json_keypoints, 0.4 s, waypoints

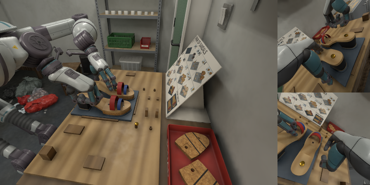R 668 -44 99, 1 1 -100, 100 -2 1, 9, tips 24 37 134, 26 79 136, 9 54 93. L 649 161 62, 18 -10 -98, -82 54 -20, 119, tips 22 14 152, 30 -130 154, 6 -128 155. Base. Camera 949 -414 463, -15 79 -59, 98 19 0
{"right": {"points": [667.1, -45.2, 219.0, 653.2, -43.3, 98.9, 682.5, -43.8, 99.1], "thumb": [24.2, 36.9, 133.7], "index": [26.3, 79.0, 135.5], "middle": [8.6, 54.1, 93.0]}, "left": {"points": [627.5, 172.3, 179.6, 592.1, 197.9, 48.0, 706.0, 123.5, 76.3], "thumb": [21.5, 13.5, 151.7], "index": [29.9, -129.8, 153.5], "middle": [6.0, -128.4, 154.6]}, "base": [0.0, 0.0, 0.000]}

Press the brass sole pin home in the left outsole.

{"right": {"points": [762.6, -47.2, 199.5, 750.2, -43.4, 79.3, 778.3, -50.0, 79.7], "thumb": [24.2, 37.1, 133.6], "index": [26.2, 79.6, 135.8], "middle": [9.1, 54.1, 92.6]}, "left": {"points": [638.6, 166.8, 189.2, 593.2, 195.3, 63.8, 701.7, 125.4, 75.6], "thumb": [21.5, 13.7, 151.6], "index": [30.0, -129.1, 153.5], "middle": [6.3, -103.2, 158.0]}, "base": [0.1, 0.0, 0.000]}
